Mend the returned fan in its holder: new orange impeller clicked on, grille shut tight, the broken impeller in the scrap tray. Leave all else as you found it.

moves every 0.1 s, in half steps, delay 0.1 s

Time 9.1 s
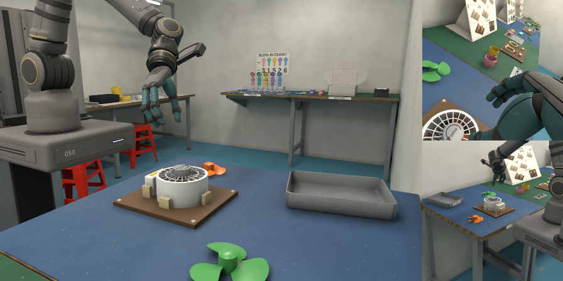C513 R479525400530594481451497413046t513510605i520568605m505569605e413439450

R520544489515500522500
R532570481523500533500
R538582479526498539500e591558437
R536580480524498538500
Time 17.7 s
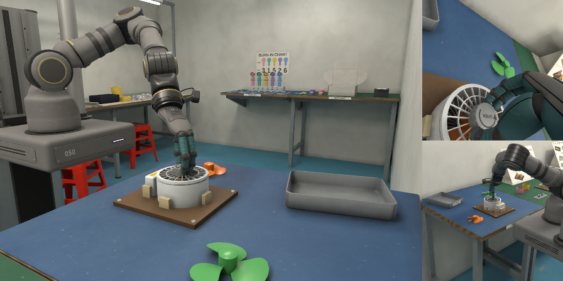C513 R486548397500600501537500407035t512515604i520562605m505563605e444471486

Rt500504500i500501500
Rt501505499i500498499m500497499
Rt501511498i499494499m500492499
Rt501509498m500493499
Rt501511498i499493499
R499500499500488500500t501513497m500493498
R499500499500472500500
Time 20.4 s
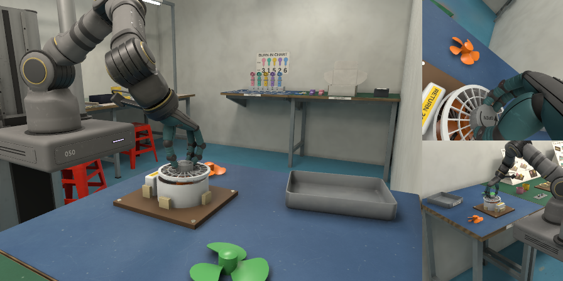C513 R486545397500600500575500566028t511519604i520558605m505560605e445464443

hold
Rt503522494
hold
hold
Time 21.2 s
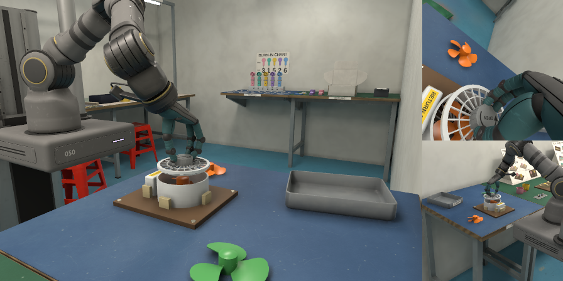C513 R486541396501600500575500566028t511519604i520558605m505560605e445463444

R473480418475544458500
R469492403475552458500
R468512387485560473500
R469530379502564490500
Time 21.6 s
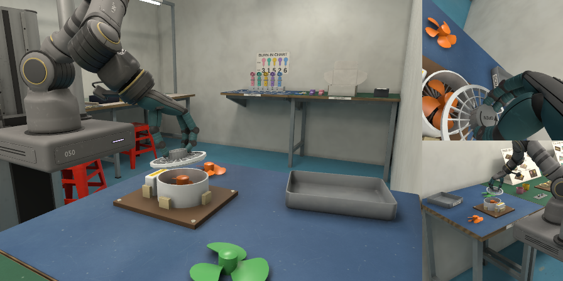C513 R483537385519597486586490549028t511519604i520558605m505560605e440457444

R473546380521562511500
R478558389535556525500
R483576406537548528500
R487592427533538527500
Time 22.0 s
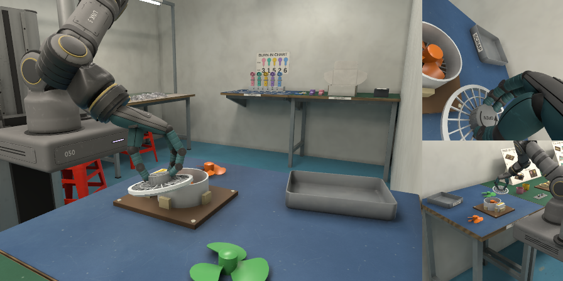C513 R478543366513598486598489517028t511519604i520558605m505560605e442464434

R493590454522524518500t504522494e516580447
R496578479
R500556494
R499538499
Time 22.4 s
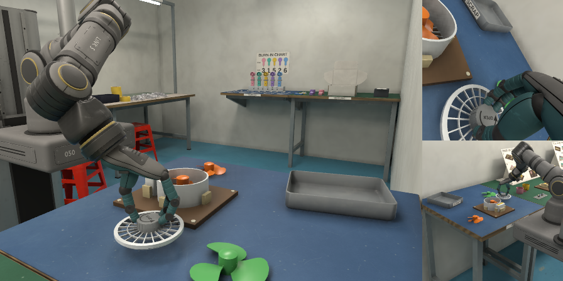C513 R476557357500600500600500499028t512519604i520558605m505560605e444477424

hold
hold
hold
Rt501517496i498492499m500492498
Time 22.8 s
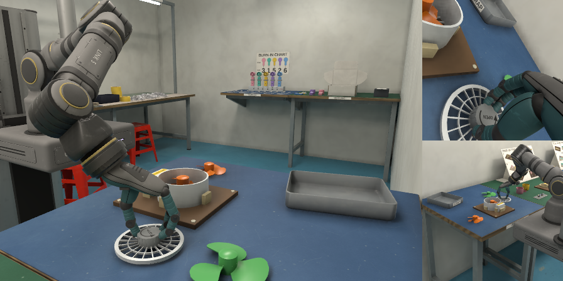C513 R476561357500600500600500499028t513519604i520558605m505560605e445479423

R500502500t500506499i499497499m500497499
Rt500499500i500501500m500501500
R500498500t500499500m500501500
R500478500t500499500i500502500m500502500
R500452503i500501500m500501500
R501416510497500497500t500497500i500503500m500503500
R502394526490500490500
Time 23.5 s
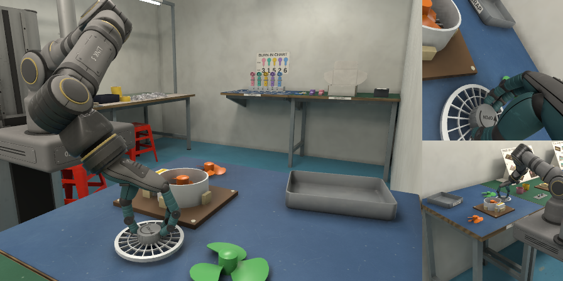C513 R476558357500600500600500499033t513516605i520561605m505563605e444478424

R505398561477498475500m500501500e483402581
R508422599467498462500t500499500i500501500e471390607
R510452631466496461500i500501500e459396612
R509476642473496465500e450412602
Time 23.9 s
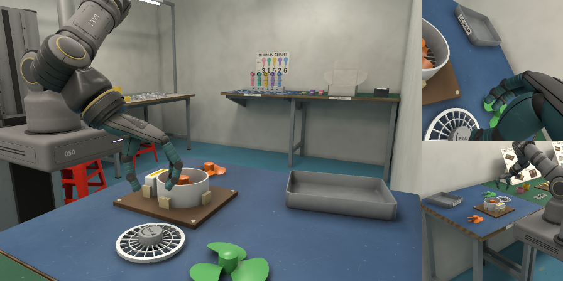C513 R478543364512599489599488500038t513514605i520563605m505564605e442463436

R511494643485496475500t500501500
R512504636496496484500
R510508614503496494500
R508508585507496499500
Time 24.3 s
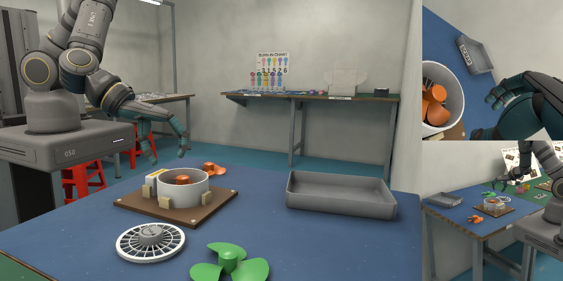C513 R480540387528593478596472504037t513514605i520564605m505564605e434450451

R505506550
R503504524
hold
hold
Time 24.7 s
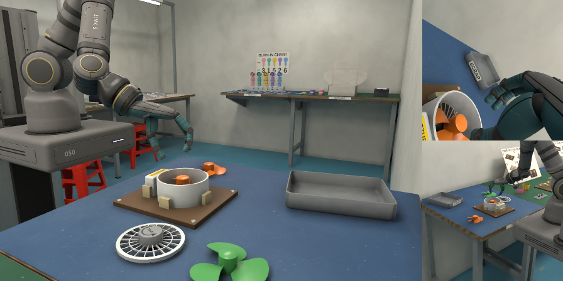C513 R482541398529594481596471505037t513515605i520564605m505564605e430447455

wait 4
R501498499
hold
hold
hold
R506510495507498510500
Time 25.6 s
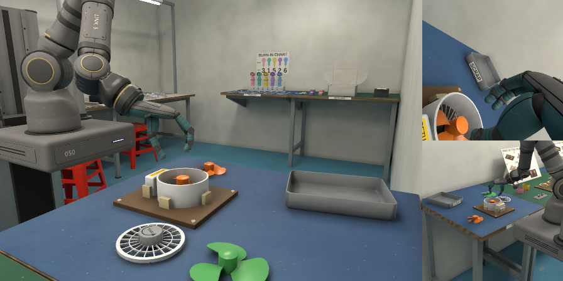C513 R482541398529594481596471505037t513515605i520564605m505564605e430447455

R513520491515498522500
R522534488523500536500e546534493
R525542485527500543500e557546491
R522544488526502539500
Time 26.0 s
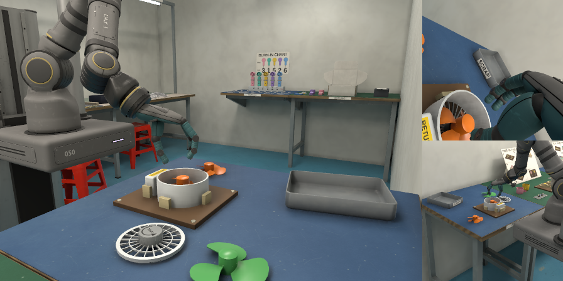C513 R484544397517598490599483504037t513515605i520564605m505564605e433449454

R516542491520502530500
R509538495
R504532496505500509500t500503500i500497500m500497500
R500522497t500505500i500495500m500495500
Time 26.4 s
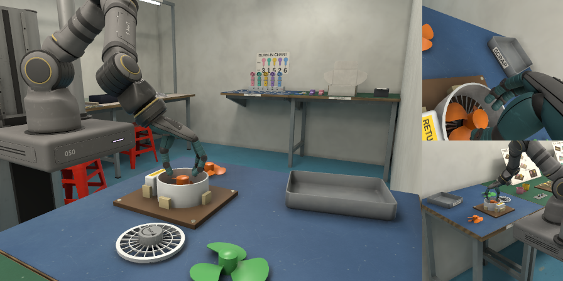C513 R486551396501600500600499502037t513515605i520564605m505564605e441456452

Rt500505500m500495500
Rt500505500i500495500m501495500
Rt500504500i500495500m501495500
Rt500504500i500495500m500495500
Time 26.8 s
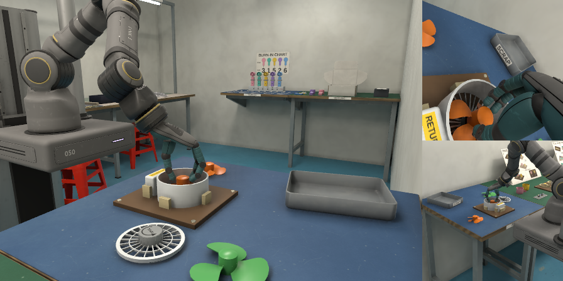C513 R486553396500600501600500503025t513520605i520558605m505558605e442458451

Rt500505500i500495500m500495500
Rt500504499i499498500m500498499
Rt501512496i499496498m500495497
Rt502519494i498492497m499492496
Rt502520493i499491497m499491496
Ri499490497m499490496
hold
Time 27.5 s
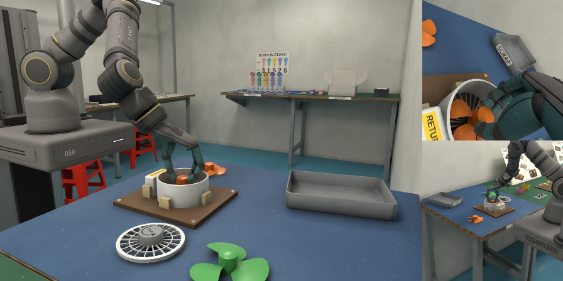C513 R486553396500600501600500503019t513524604i520555605m505555605e442458451

Rt501519494i498490497
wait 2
R501498499500484500500
R501498499500470500500
R501498499500458500500
R500498500500452500500
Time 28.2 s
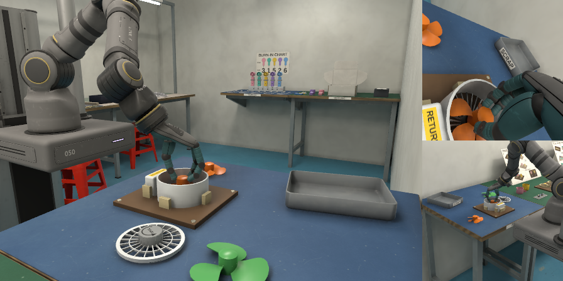C513 R486553396500600500599500512019t514523604i520555605m504554605e443459450

R500496500500450500500
R500494500500450500500
R500492500501450499500t496519493m501493497
R500490500501452499500
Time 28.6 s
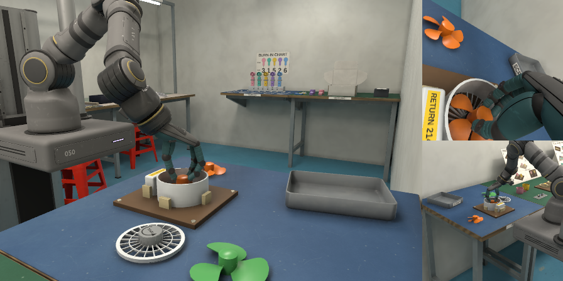C513 R486553396500600500592500539018t518523604i520555605m504553604e444462446

R499488499501458499500t493520493
R499488499500466500500
Rt496516495i499493498m500492497
R499496499500490500500t499512496i499495498
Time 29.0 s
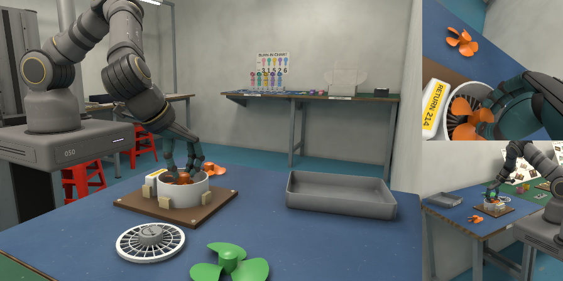C513 R486552396500600500581500559019t511524604i520554605m505557605e445464442

Rt501512497
Ri499495499
Rt502513497
hold
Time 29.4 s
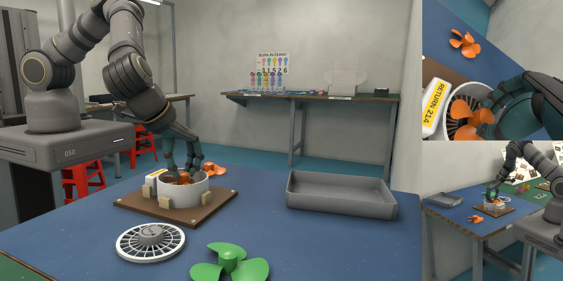C513 R486551396500600501579500561019t510523604i520554605m505556605e445465441

R501486499t503515496i499494499
R501458499i499494498
R521434499497506491500t503515495i499493498m500490496
R554422502495514480500t503516495
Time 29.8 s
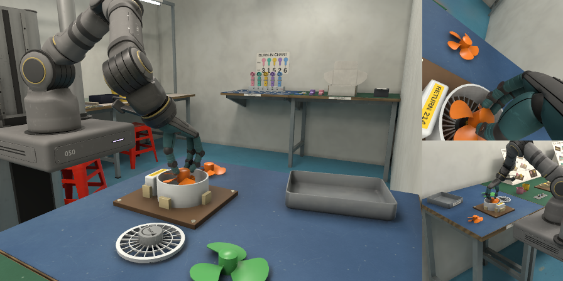C513 R486548396500600500580500561019t511524604i520554605m505556605e445464442

R593432503490526466500e485472531
R629452506487534454500e495486532
R648476506487542451500t503518494i498493497m499489496e508502529
R658490505490544452500t503519494i498492497e519518523
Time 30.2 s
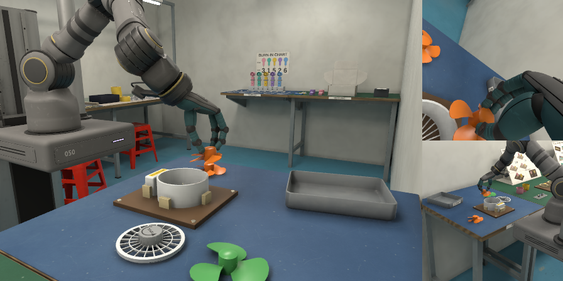C513 R502538397518598494586487549019t511524604i521553605m506556605e442459446

R661502505496546460500
R664510506502544470500m499489496
R664518506511544479500
R664522506516542485500
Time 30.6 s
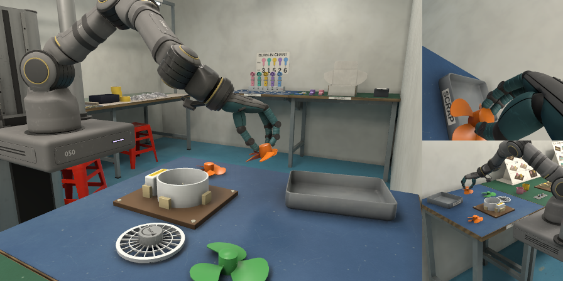C513 R529538397535593485591470528019t512524604i520553605m505556605e446464449

R648522504519538491500
R622520504516530493500
R585514503511522495500
R548508502
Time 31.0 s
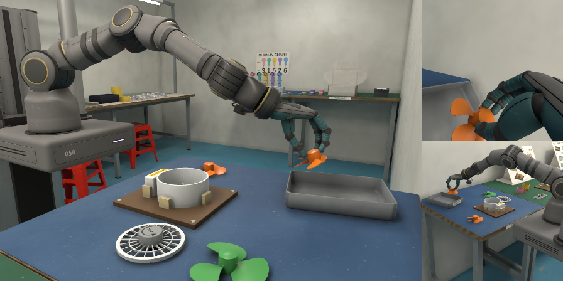C513 R552541398536592487593465506019t512524604i520553605m505556605e453478446

R521502499
Rt502516495i499493498m500490496
Rt502513496i499495499m500492497
hold
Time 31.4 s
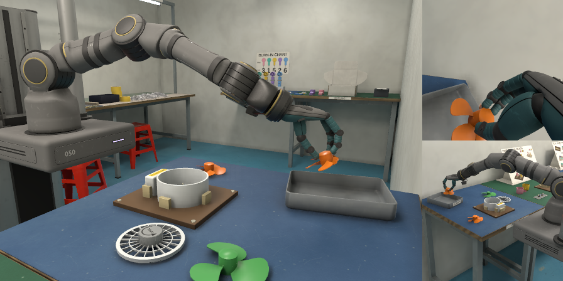C513 R556542398537592487593463502019t512523604i520553605m505556605e455483445

R499504499t501513496
R500522497501500501500
R503544497
R504564499501500504500
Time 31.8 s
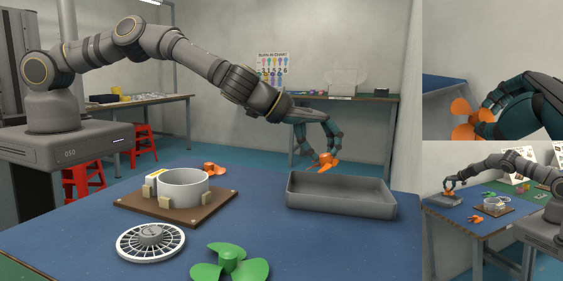C513 R556544398536592487593464502019t513523604i520554605m505556605e455483445

R504574499503500506500
R503566497
R500552497
R500530500
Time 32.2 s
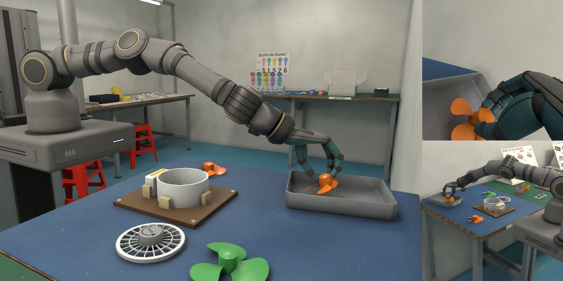C513 R557555397534593488594466501019t513523604i520554605m505556605e456491442

R500514500
hold
hold
Rt500514496i499493498
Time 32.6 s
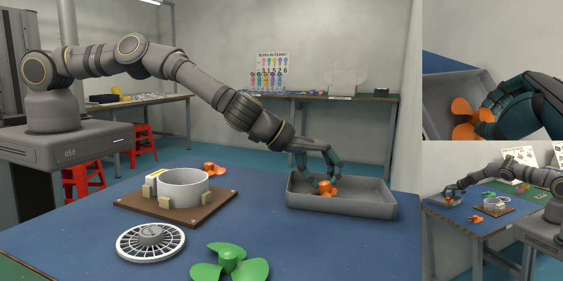C513 R557558398534593488594466502019t513524604i520554605m505556605e456494441

Rt500515495i498492497m500490496
Rt500508498i499496499m500495498
R499498499t501500500i500501500m500499500
Rt501499500m500501500
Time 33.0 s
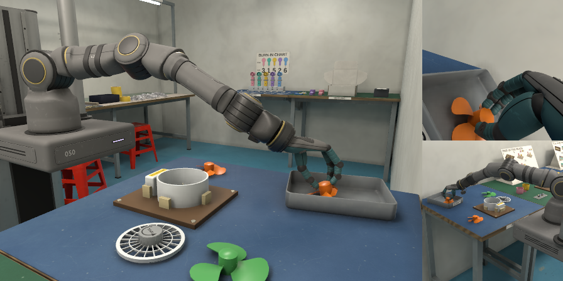C513 R557558398534593488594466502020t512523604i520554605m505556605e456494441

Rt500498500i500502500m500501500
Rt500498500i500502500m500502500
Rt500498500i500503500m500503500
R500484500t500493500i500508500m500506500
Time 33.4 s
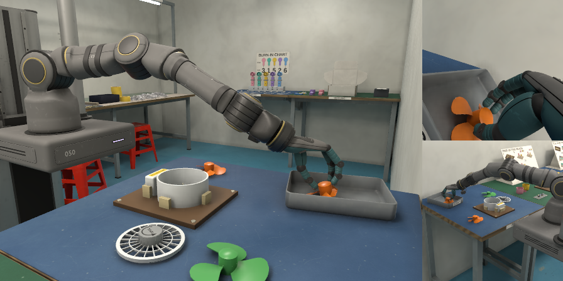C513 R557558398534593488594466502024t513521604i520557605m505559606e456494441

R500458500t500494500i500507500
R489430505497498500500
R468408519497492500500
R439412540493484498500e475386556
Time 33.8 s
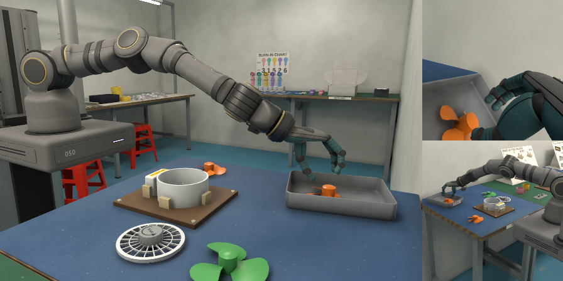C513 R556551398534593488594466502036t513515604i520564605m505564606e456490442

R406436563492474497500e464378567
R383466580489468497500
R368484588489466497500
R365496590489464500500
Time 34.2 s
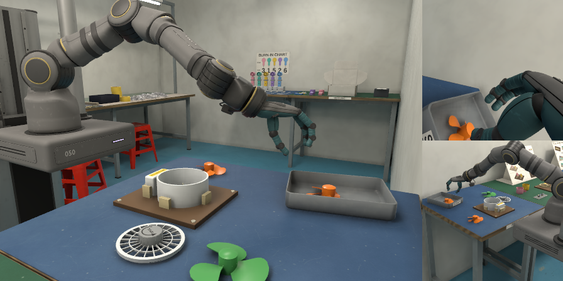C513 R542541408538592488592465517037t513515604i520564605m505564606e451471452

R365506590489462502500
R367514592491462505500e444434533
R368522590493462507500
R370528589494464511500
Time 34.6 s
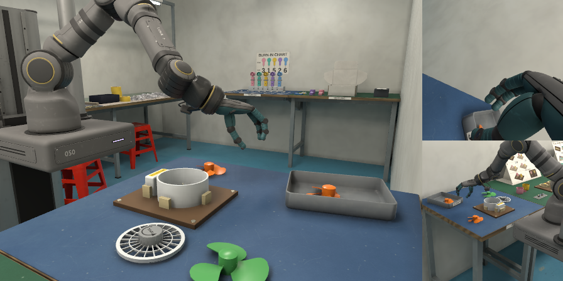C513 R521541423540591489587467537037t513515604i520564605m505564606e442457459

R374532585495464513500
R387530575495468513500
R409526563497472511500
R435518544498480507500e478486509
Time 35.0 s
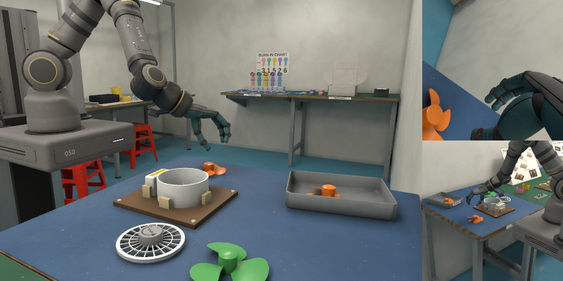C513 R501546437536593493580473554037t513515604i520564605m505564606e434450462

hold
R484506509500494503500
hold
hold
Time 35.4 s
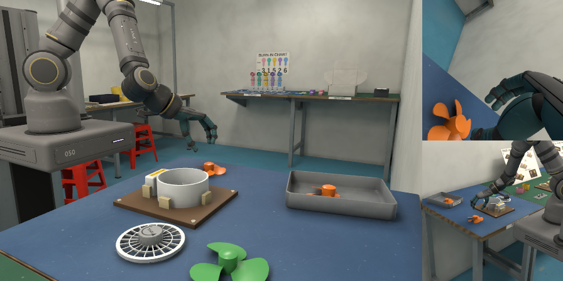C513 R495548441534594495577475559037t513515604i520564605m505564606e431448463

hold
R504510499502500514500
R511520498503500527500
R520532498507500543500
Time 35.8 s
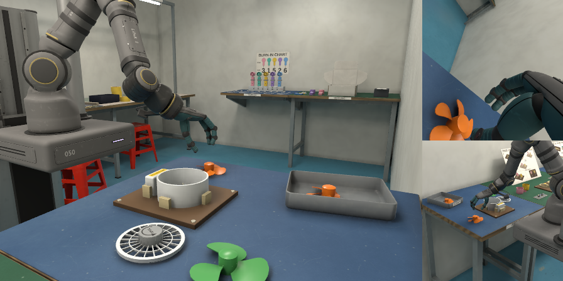C513 R495549441531595496577478559037t513515604i520564605m505564606e431448463

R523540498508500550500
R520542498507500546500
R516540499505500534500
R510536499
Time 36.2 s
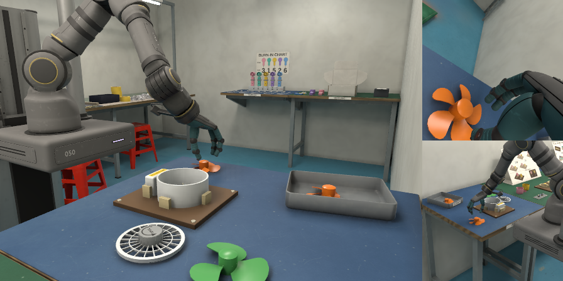C513 R498555441506600500580495559037t513515604i520564605m505564606e438453464

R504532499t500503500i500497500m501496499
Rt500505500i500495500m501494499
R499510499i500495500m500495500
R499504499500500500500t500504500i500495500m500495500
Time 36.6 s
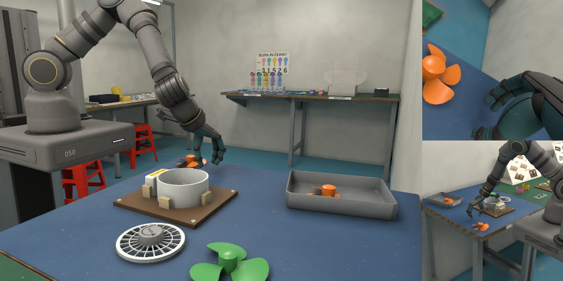C513 R498560441500600500581499559030t513518604i520561605m506560605e442458464

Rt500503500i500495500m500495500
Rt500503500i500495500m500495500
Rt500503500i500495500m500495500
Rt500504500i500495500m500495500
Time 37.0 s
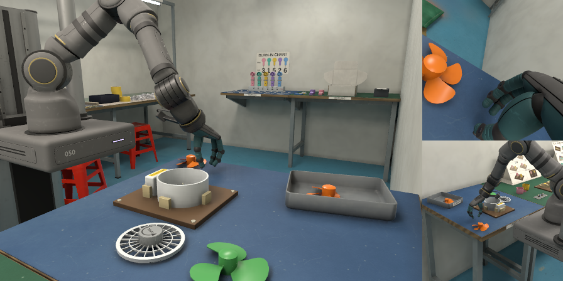C513 R498561441500600500581500559020t513522604i520555605m505554605e442458464

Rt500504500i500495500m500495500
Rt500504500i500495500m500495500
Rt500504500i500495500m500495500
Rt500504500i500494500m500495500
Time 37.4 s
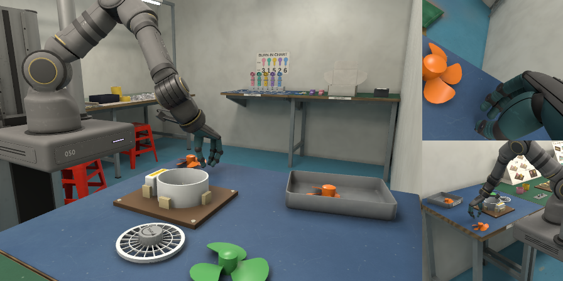C513 R498561441500600500581500559010t513526604i520549606m505548605e442458464

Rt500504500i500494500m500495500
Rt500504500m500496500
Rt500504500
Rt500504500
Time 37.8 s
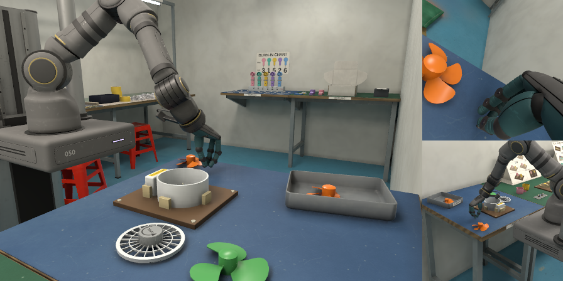C513 R498561441500600500581500559000t513531604i521543606m505542605e442458464

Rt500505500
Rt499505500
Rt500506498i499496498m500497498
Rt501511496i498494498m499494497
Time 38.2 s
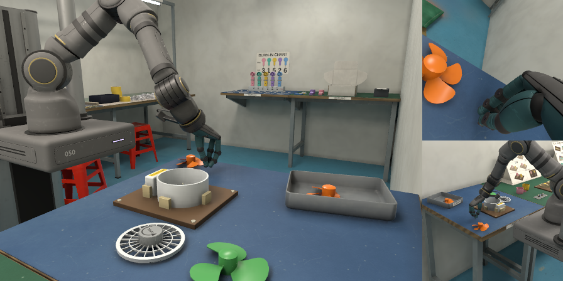C513 R498561441500600500581500559000t513535605i521543606m506542606e442458464

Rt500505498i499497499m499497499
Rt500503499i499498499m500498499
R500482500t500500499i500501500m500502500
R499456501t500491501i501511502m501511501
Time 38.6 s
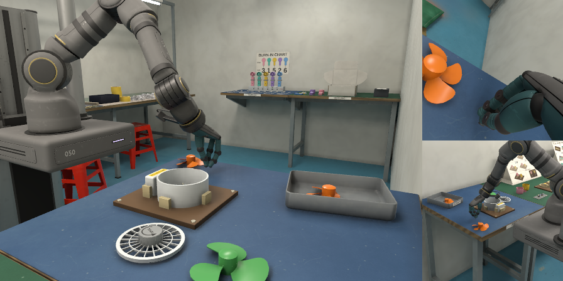C513 R498561441500600500581500559000t513535604i520540605m505541605e442458464

R485438514500498492500t500483500i502522502m500520501
R463436534501496480500t500482500i501522500m500520500e430438508
R442452555500494467500i499515499e416434504
R425474572499490460500i499507498e418442500
